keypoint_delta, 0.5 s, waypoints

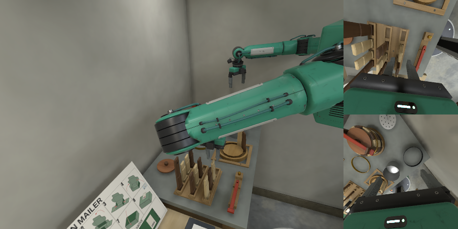R 407 428 1255, 1 100 1, 86 -1 50, 110. L 133 602 719, 0 100 0, 90 0 -45, 34. Base. Camera 770, -5 44 90, 99 11 0

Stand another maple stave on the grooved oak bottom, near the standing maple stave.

R500500500 L500528500 B500500500
